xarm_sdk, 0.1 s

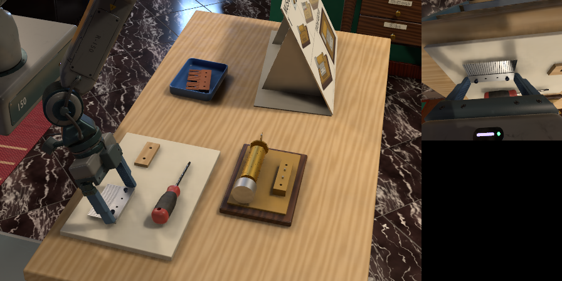R 415 -163 29, 45 0 -89, 1 100 0, 99. Base. Camera 824 -1094 898, -20 79 -58, 96 27 4
arm.set_servo_cartesian([415.2, -162.5, 29.4, 179.9, 26.6, 179.5])
arm.set_gripper_position(768)
base.move(0.0, 0.0, 0.0)

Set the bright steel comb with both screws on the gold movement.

arm.set_servo_cartesian([415.2, -162.5, 32.3, 179.9, 26.6, 179.5])
arm.set_gripper_position(698)
